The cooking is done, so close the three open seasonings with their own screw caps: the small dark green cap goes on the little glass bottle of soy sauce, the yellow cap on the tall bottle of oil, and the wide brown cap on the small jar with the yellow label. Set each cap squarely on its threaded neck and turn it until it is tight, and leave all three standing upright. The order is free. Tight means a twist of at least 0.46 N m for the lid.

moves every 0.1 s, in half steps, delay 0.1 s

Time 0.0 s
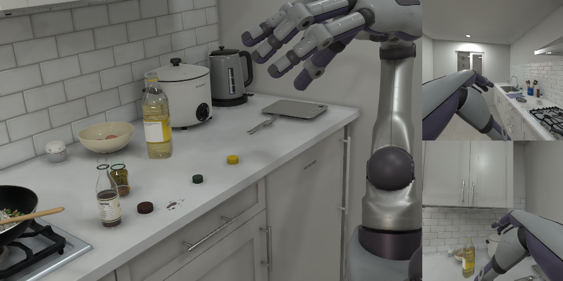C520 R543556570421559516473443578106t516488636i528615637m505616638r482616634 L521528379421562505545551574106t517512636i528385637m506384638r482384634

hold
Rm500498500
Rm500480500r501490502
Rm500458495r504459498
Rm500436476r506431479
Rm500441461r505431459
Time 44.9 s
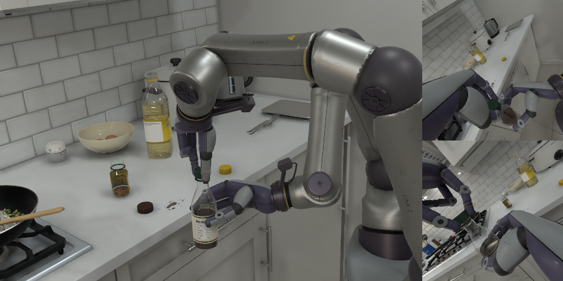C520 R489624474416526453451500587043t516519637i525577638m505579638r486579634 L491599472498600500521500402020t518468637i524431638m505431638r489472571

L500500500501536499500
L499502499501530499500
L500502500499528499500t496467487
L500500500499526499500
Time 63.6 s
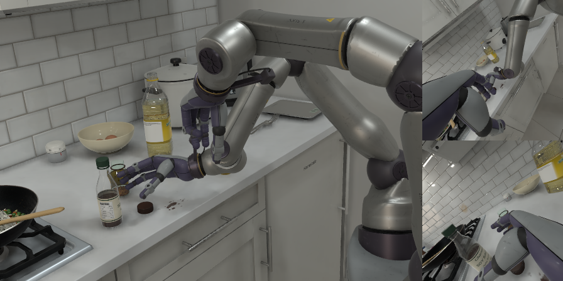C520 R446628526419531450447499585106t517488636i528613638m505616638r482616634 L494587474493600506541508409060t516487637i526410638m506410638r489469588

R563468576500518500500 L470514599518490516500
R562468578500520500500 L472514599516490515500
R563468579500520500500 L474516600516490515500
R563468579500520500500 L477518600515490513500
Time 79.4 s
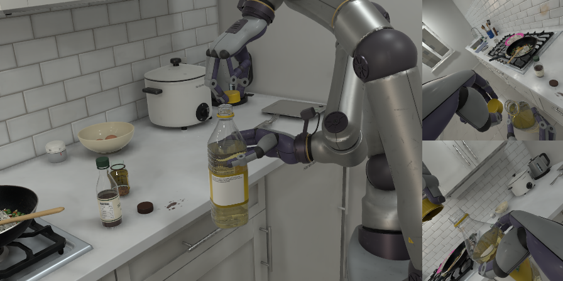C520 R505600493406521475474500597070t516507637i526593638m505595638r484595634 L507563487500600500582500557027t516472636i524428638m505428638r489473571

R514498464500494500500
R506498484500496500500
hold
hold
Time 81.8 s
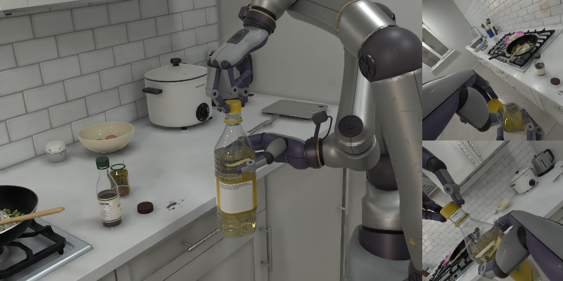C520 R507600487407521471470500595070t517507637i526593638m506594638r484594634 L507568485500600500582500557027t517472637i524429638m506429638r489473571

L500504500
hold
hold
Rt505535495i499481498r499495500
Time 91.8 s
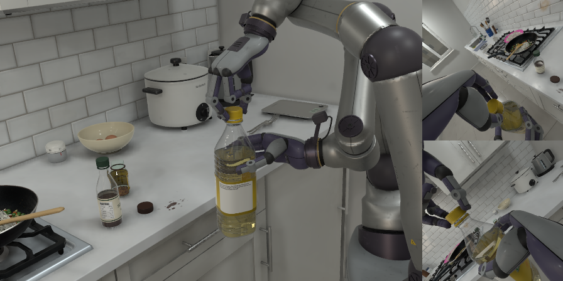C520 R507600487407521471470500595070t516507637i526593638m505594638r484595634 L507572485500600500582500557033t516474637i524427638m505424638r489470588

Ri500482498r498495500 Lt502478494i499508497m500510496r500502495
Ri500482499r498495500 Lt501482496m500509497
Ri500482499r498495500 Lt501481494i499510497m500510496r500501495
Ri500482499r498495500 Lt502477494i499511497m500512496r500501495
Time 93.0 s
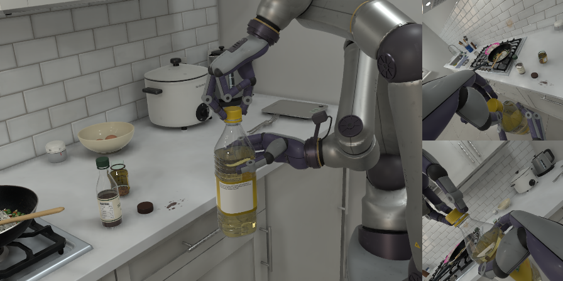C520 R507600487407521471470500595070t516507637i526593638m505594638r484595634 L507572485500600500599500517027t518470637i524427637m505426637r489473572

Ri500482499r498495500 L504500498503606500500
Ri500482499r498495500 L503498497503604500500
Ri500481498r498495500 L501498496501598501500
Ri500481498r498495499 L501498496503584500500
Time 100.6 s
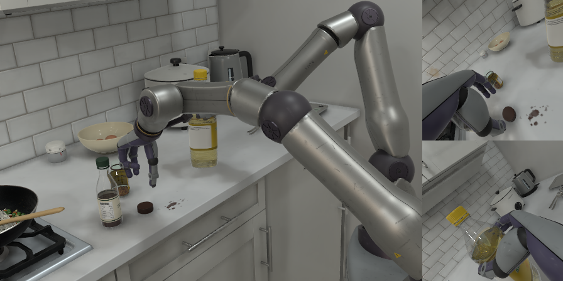C520 R487600581402521501501500600070t516507637i526593638m505594638r484594634 L450625525497600501570503429063t517488637i526408638m505408638r489469588

R440496578500510500500i501482498r497496500 L497544506
R437494573500510500500i501482498r497495500 L500520500500500500500
R431496570500510500500i501482498m499489498r497495500
R431496564501510501500i501482499r497495500
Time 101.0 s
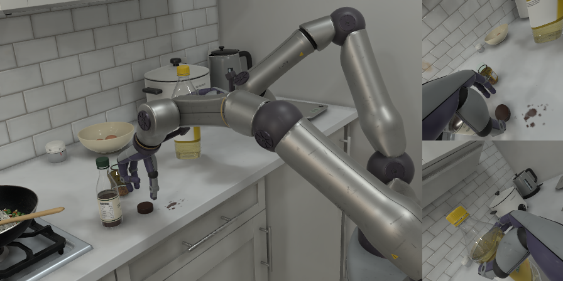C520 R474600598403521507507500600070t516507637i526593638m505594638r484595634 L449633526500600500571500430063t517488637i526408638m506408638r489469588

R427496563501510501500i501482499r497496500
R428496562500508500500i501482499r497496500 L500500500
R429498557500508500500i501482498r497496500
R440508548499508501500i501482498r497496500
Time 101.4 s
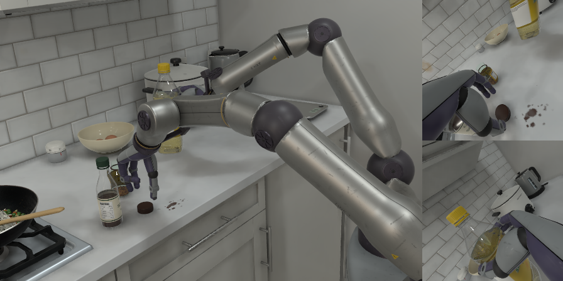C520 R460600610403521512512500599070t517507637i526593638m506594638r484594634 L449633526500600500571500430063t517488637i526408638m506408638r489469588

R454520536499506501500i501482498m499488498r497496500
R474528523i501482499r497496500
R492528506501502501500i501482499r497496500
R499520499i501482499r497496500
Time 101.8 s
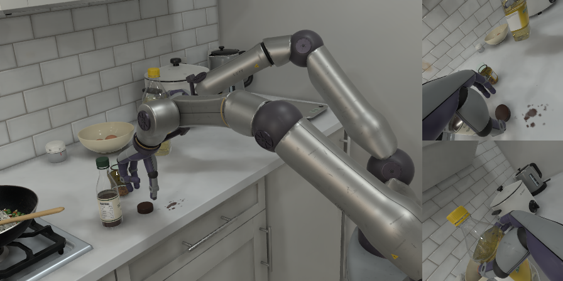C520 R450605619404521516516500599070t516507637i526593638m506594638r484595634 L449633526500600500571500430063t517488637i526408638m506408638r489469588

R500512497i501482498r497496500
Ri501482498r497496500
Ri501482498r497496500
Ri501482498r497496500
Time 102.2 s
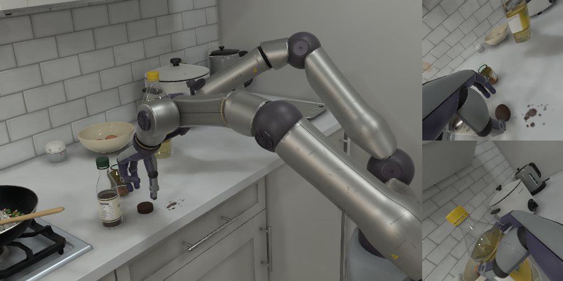C520 R451607619404521517517499599070t517507637i526593638m505594638r484595634 L449633526500600500571500430063t517488637i526408638m506408638r489469588

Ri501482498r497496500
R499504499t503529497i500486499m499491499r498497500 Lt500496500i500502500m500502500
Rt501511500i501494500m500496500r499499500 L501508499t500495500i500505500m500505500
Rt500499500i500501500m500501500r500501500 L503518497m500505500
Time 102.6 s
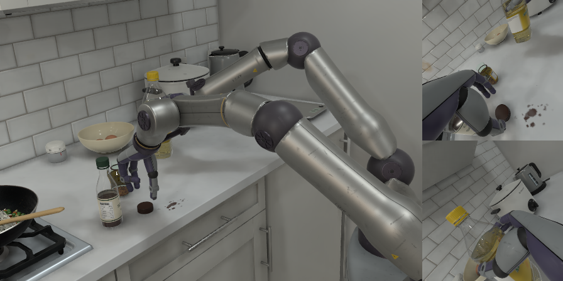C520 R450607619404521517517499599071t517507637i526593638m505594638r484595634 L449633526500600500571500430063t517488637i526408638m505408638r489469588

Rt500499500i500501500m500501500r500501500 L503524497i500501500m500501500
Rt500499500i500501500m500501500r500502500 L501526499t500490499i500504500m500504499r500501498
Rt500499500i500501500m500502500r500502500 L500528500t500499500i500501500m500501500r500500501
Rt500496500i500504500m500504500r500505500 L500526500t500493499i500505500m500506499r500501498
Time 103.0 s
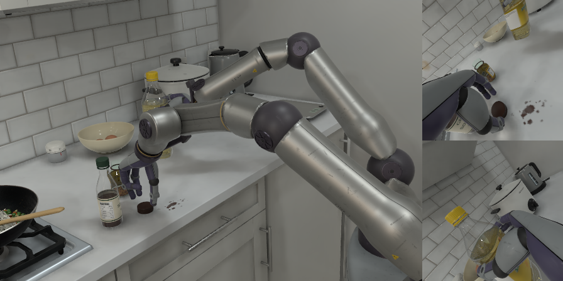C520 R450608619404521517517499599076t517504637i527596638m506597638r484597634 L449638526500600500571500430053t517482637i526413638m506412638r489470588

Rt499491500i501510500m500511500r499510500 L500520500t499504500i500501500m500500501r500499501
Rt499488499i502517499m500515499r499512500 L500514500i500499500
Rt500489499i501510500m500513500r499511500 L500508500i500498500m500498500
Rt500493499r499509499 Li500499500
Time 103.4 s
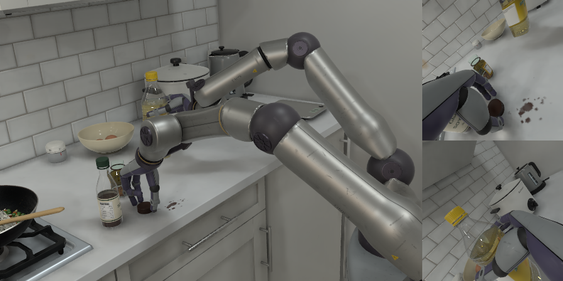C520 R450608619404521517517500599101t516493637i528610638m505610638r483608634 L449642526500600500571500430050t516481636i526415638m506415638r489469588

Ri500502500
hold
hold
hold
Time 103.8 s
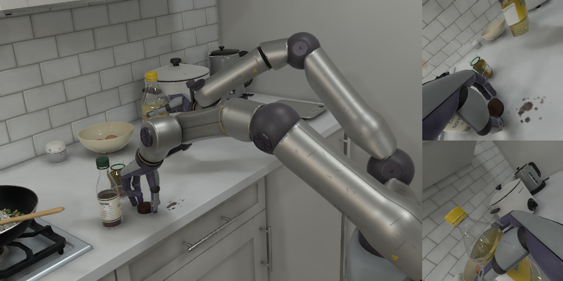C520 R450608619404521517517500599106t517488636i528614638m505615638r482615633 L449643526500600500571500430052t516482636i526414638m506414638r489469588

L500502500
L500506500
hold
hold
hold
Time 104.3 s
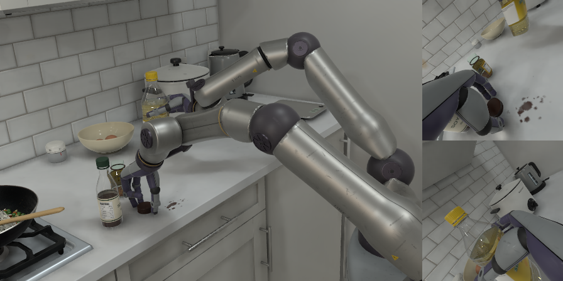C520 R450608619404521517517500599106t517488636i528614638m506615638r482615633 L449643526500600500571500430052t516482636i526414638m506414637r489469588

L500502500
L500506500
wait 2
R518498498t500505501i500495501m500495500r501493500 Lt500495500i500505500m500504500
R538496494t500510501i499489501m500489500r501488500
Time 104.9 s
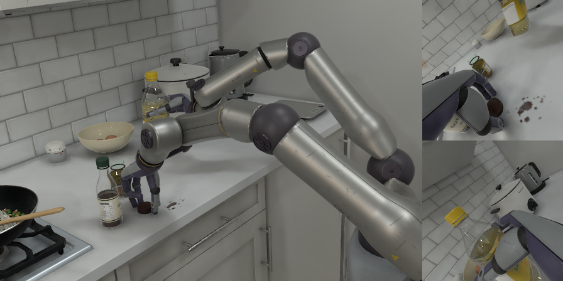C520 R450608619404521517517500599106t517488636i528614638m505615638r482615633 L449643526500600500571500430052t516482636i526414638m506415637r489469588

R559494491t500508501i499488500m500489500r501488500 Li500505500
R572496487t500505500i500495500m500496500r501494500 Lt500496500i500505500m500504500
R577496481500496500500t500504500i500498500m500496500r500498500 Lt500496500i500505500
R572502471499490499500t500502500i500501500m500500499r500499500 Li500505500m500504500
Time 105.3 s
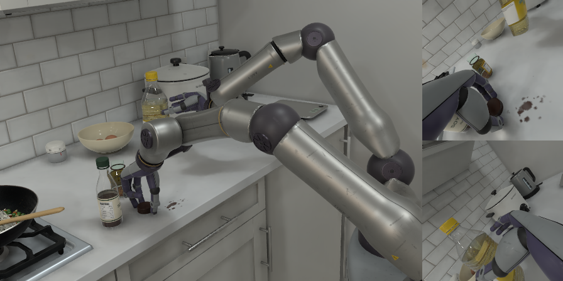C520 R464607616404521516517500599089t517498637i527603638m506605638r484603633 L449643526500600500571500430043t516480637i525421638m505419637r489469588

R555514458500480497500t500506501i500496500m500497500 Lt500495500i500505500m500504500
R533528443501472496500t500501500i500500499 Li500505500m500504501
R521534435501466496500t500504500i500499500 Lt500495500i500505500m500504501
R517534434501464496500t500511500i500496501m500496500 Lt500494500i500505500m500504500
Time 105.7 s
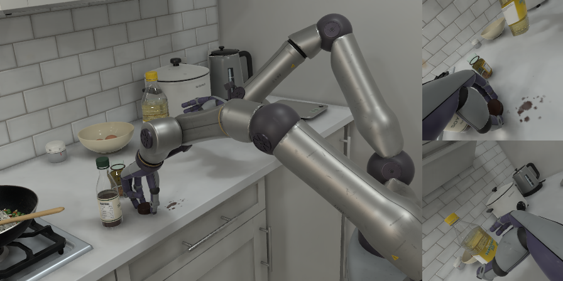C520 R474611605403523501500499600083t517502637i527601638m505602638r484602633 L449643526500600500571500430036t516478637i524427638m506424638r489469588

R508534437500466497500t500499500i500498500m500499500 Lt500499500i500501500m500501500
R497534438500466497500i500501500m500501500 Lt501486497i500506498m500506498r500501498
R480534439501464496500 Lt502474493i499512496m500512495r500502495
R466534442501464496500 Lt504464488i499517494m500516493
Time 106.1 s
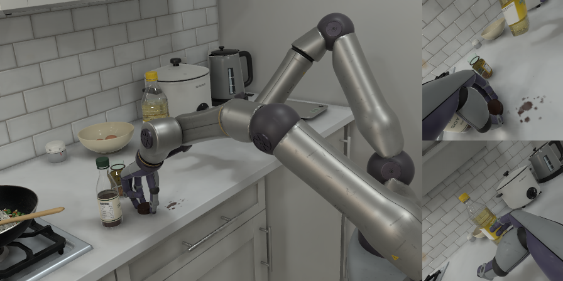C520 R476617592405525479478499598080t517504638i527599638m506600638r484602633 L449643526500600500571500430034t516477637i524428638m506425638r489469588

R448536445501466496500 Lt503466489i499517494r500501495
R431534448501466496500 Lt503466489i499518494m500517493r500501495
R421530453500468497500 Lr500501495
R417530455500470497500 Lr500501495
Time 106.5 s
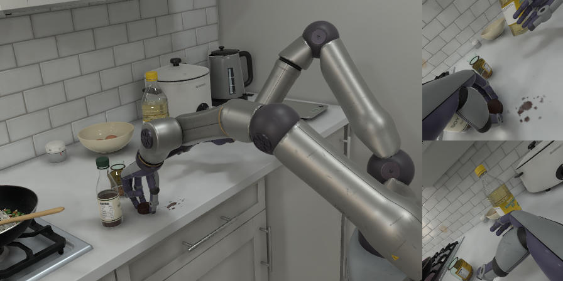C520 R463625578416528453451499587084t517501637i527601638m505602638r484602633 L449643526500600500571500430031t516475637i524428638m506426637r489471580

R416530456503470497500 Lr500501495
R417528457503472497500 Lr500501495
R433524467500478497500 Lr500500495
R454516477501486499500
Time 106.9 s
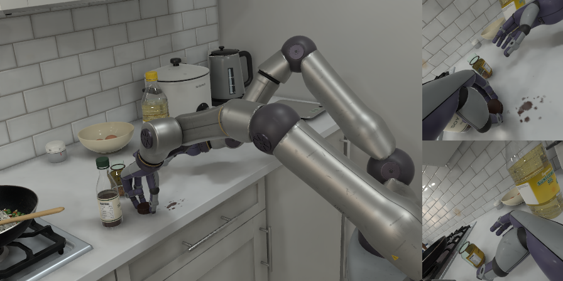C520 R446632567430531436433500574084t517501637i527601638m506602638r484602633 L449643526500600500571500430031t516475637i524428638m505426637r489473574

R477506490500494500500 Lr500500497
R491500498500498500500
hold
hold
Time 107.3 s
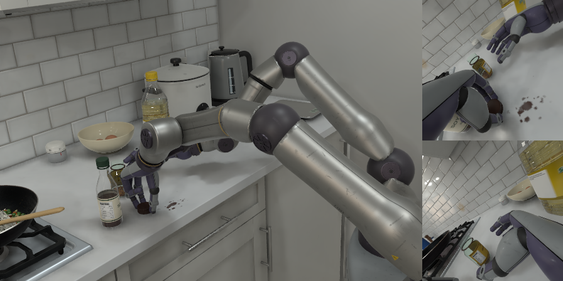C520 R442633565433531433429500571084t517501637i527601638m506602638r484602633 L449643526500600500571500430031t516475637i524428638m505426637r489472571

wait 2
R490502491t500503500i500497500m500495500r501494500 L500486500
R478504480t500509500i499491500 L501466499500498500500
R467506470m500495500r501494500 L514442494500490500500
R463506466t500502500i500497500m500495500r500495500 L529432486500482500500
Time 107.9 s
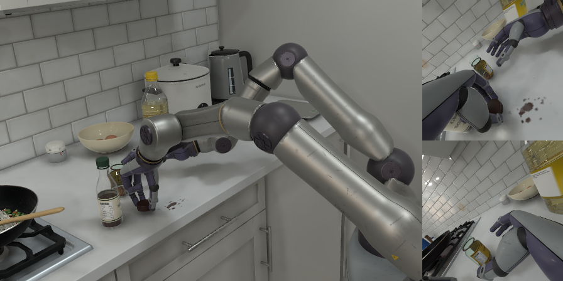C520 R440633563433531433429500571077t517504637i527598639m506598638r484598633 L449640526500600500571500430031t516475637i524428638m505426637r489472571

R463506464t500502500i500498500 L546438476500474500500
R464506462i500500499m500499500r500498500 L554448470500466500500
R472502472t500511499i500494499m500498499 L555454472499464501500
R482502481t500501500i500499500m500499500 L551460473499462499500
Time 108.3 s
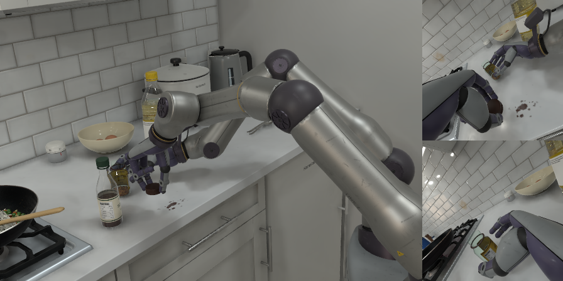C520 R432635555433531433429500571068t517509637i526593638m505594638r484593634 L458627521500600500583500445031t516475637i524428638m505426637r489472571

R491500492t500506499i500495500m500496499 L546466476499462499500
R496500496t500496500i500502500m500500501 L541470478499462499500
L536474481499462499500
Rm500501500 L532476483500462500500
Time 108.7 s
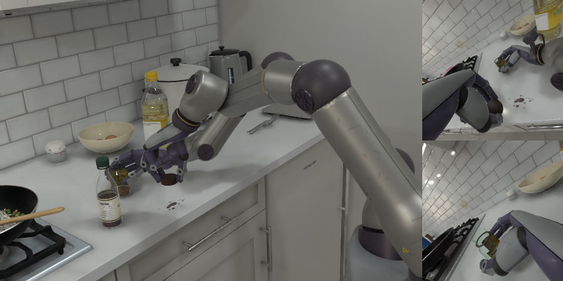C520 R429635553433531433429500571059t517515637i526589638m505591637r484593634 L468619516500600500595500470031t516475637i524428638m505426637r489472571

Rt500498500 L529478486500462500500
L526480486499462499500
L525482487499464499500
L524484489499464499500
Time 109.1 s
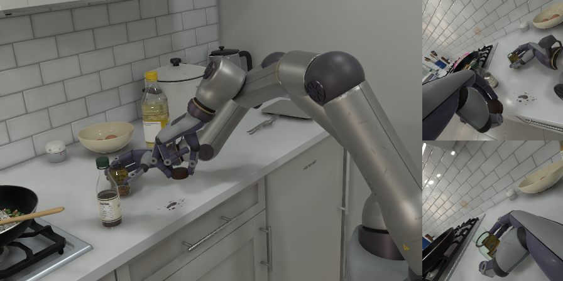C520 R429635553433531433429500571065t517511637i526592638m505592638r484593634 L475614512499600500600501499031t516475637i524428638m506426637r489472571

L522486490499462499500
L521486492499462499500
L519486491499464499500
L521486489499464499500
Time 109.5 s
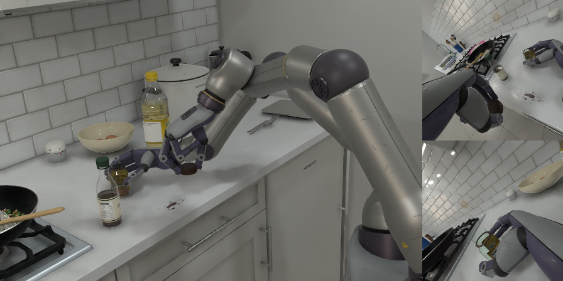C520 R429635553433531433429500571065t517511637i526592638m506592638r484593634 L480611510500600500596500527031t516475637i524428638m506426637r489472571

L521486489499462499500
L518484489500462500500
L519484491499464501500
L521486489499464499500
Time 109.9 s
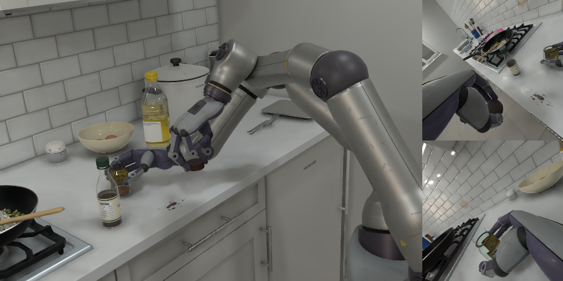C520 R429635553433531433429500571065t517511637i526592638m505592638r484593634 L484607507500600501585500553031t516475637i524428638m505426637r489472571

L521486489499462499500
L519486491499462499500
L519486491499464499500
L518486489499464499500
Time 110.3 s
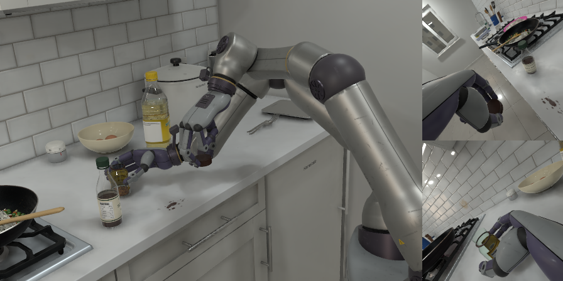C520 R429635553433531433429500571065t517511637i526592638m505592638r484593634 L489604505500600500567500574031t516475637i524428638m506426637r489472571

L515488492499472499500
L511494494499480499500
L506496497
hold
